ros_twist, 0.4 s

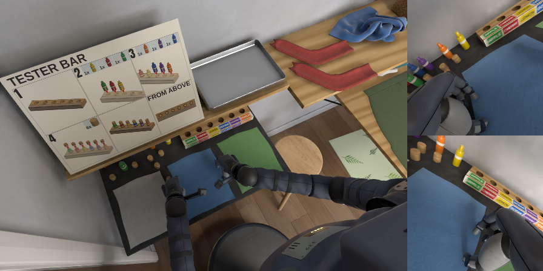R 464 -2 18, 1 14 -99, 100 -6 0, 23, tips 15 20 124, 15 73 125, 6 44 74, -10 41 66, -22 39 59. L 476 182 19, -1 -14 -99, -100 7 0, 23, tips 16 -20 124, 15 -73 126, 6 -43 74, -10 -40 66, -21 -39 59. Base. Camera 200 219 1085, 38 -20 -90, -47 -88 0

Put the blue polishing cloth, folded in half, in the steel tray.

right_twist: {linear: {x: 0.001, y: 0.000, z: -0.014}, angular: {x: 0.00, y: 0.00, z: 0.00}}
right_gripper: {position: 0.023}
right_thumb: {thumb_x: 0.000, thumb_y: 0.000, thumb_z: 0.000}
right_index: {index_x: 0.000, index_y: 0.000, index_z: 0.000}
right_middle: {middle_x: 0.000, middle_y: 0.000, middle_z: 0.000}
right_ring: {ring_x: 0.000, ring_y: 0.000, ring_z: 0.000}
right_little: {little_x: 0.000, little_y: 0.000, little_z: 0.000}
left_twist: {linear: {x: 0.000, y: 0.000, z: -0.015}, angular: {x: 0.00, y: 0.00, z: 0.00}}
left_gripper: {position: 0.023}
left_thumb: {thumb_x: 0.000, thumb_y: 0.000, thumb_z: 0.000}
left_index: {index_x: 0.000, index_y: 0.000, index_z: 0.000}
left_middle: {middle_x: 0.000, middle_y: 0.000, middle_z: 0.000}
left_ring: {ring_x: 0.000, ring_y: 0.000, ring_z: 0.000}
left_little: {little_x: 0.000, little_y: 0.000, little_z: 0.000}
cmd_vel: {linear: {x: 0.000, y: 0.000}, angular: {z: 0.000}}
